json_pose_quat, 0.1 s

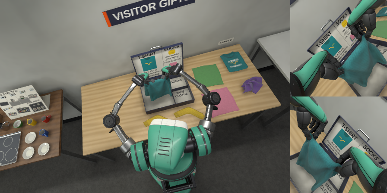R 589 -122 1152, -1 7 -100, 94 35 2, 2, tips 11 36 125, 22 50 126, 5 55 126, -13 48 122, -27 49 109. L 586 28 1150, 0 -6 -100, -93 36 -3, 1, tips 20 -37 125, 22 -54 127, 4 -52 124, -13 -47 122, -28 -49 109. Base. Camera -155 25 2270, 48 4 -87, -21 -97 -16
{"right": {"position": [0.589, -0.122, 1.152], "rotation": [0.023, -0.572, -0.820, -0.028], "gripper": 0.002, "thumb": [0.011, 0.036, 0.125], "index": [0.022, 0.050, 0.126], "middle": [0.005, 0.055, 0.126], "ring": [-0.013, 0.048, 0.122], "little": [-0.027, 0.049, 0.109]}, "left": {"position": [0.586, 0.028, 1.150], "rotation": [0.016, 0.564, -0.825, 0.027], "gripper": 0.001, "thumb": [0.020, -0.037, 0.125], "index": [0.022, -0.054, 0.127], "middle": [0.004, -0.052, 0.124], "ring": [-0.013, -0.047, 0.122], "little": [-0.028, -0.049, 0.109]}, "base": [0.000, 0.000, 0.000]}

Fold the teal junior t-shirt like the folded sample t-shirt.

{"right": {"position": [0.612, -0.116, 1.144], "rotation": [0.006, -0.571, -0.820, -0.039], "gripper": 0.000, "thumb": [0.019, 0.069, 0.109], "index": [0.019, 0.032, 0.117], "middle": [0.005, 0.044, 0.121], "ring": [-0.013, 0.047, 0.122], "little": [-0.028, 0.050, 0.109]}, "left": {"position": [0.608, 0.034, 1.144], "rotation": [0.002, 0.564, -0.825, 0.038], "gripper": 0.000, "thumb": [0.019, -0.070, 0.108], "index": [0.019, -0.031, 0.117], "middle": [0.004, -0.047, 0.122]}}
